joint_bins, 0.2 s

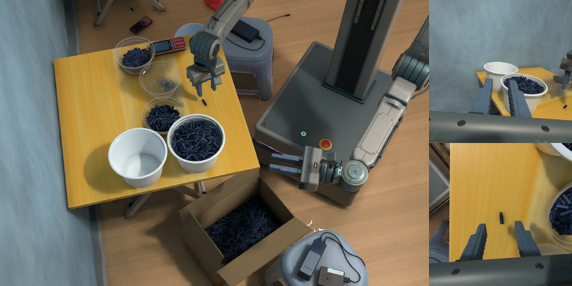R joints -9 16 103 16 -94 124, 389 -336 102, 0 0 -100, 86 -50 0, 40. L joints 9 -4 72 89 -69 81, 577 5 222, 34 -94 0, -94 -34 0, 22. Torso joints 660. Camera 1253 252 1480, -44 -28 -85, -53 85 -1

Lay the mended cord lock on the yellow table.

done
